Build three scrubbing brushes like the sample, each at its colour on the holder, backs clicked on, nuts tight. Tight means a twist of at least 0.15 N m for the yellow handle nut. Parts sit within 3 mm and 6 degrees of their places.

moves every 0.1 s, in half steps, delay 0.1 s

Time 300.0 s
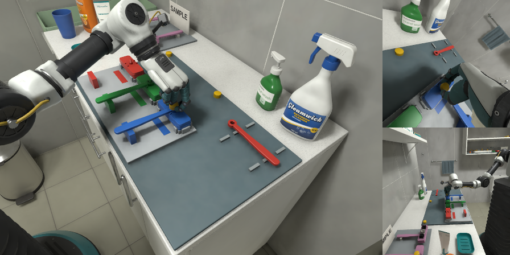C546 R495601371501600500585500447015t513532623i523560624m506564625r489543556l478542551e420569325

R495502496499550502500t509526490
R494502495499548502500
R494502495500532500500
hold
R494500495499506502500
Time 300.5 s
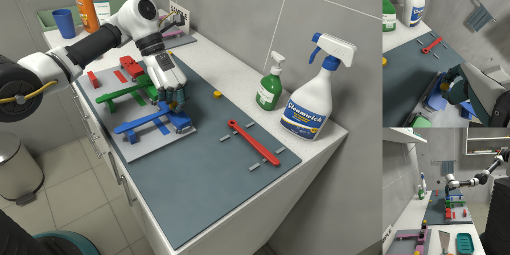C546 R495601371501600500563500422014t512532623i524560624m506563625r489543556l478542551e425560331

hold
Rt510526489i497488496m500485494
hold
hold
R494502495499514502500
R495502497499528502500t511526489
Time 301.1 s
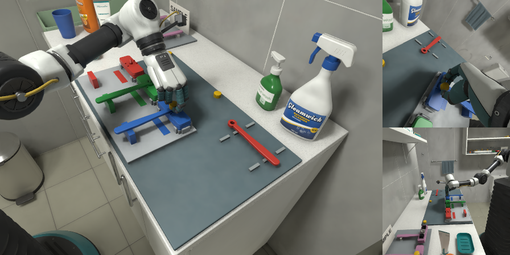C546 R495601371501600500562500421014t513532623i524560625m506563625r489543556l478542551e425560331

R495502497499538502500
R493502496500538500500
R493502496500526500500
hold
hold
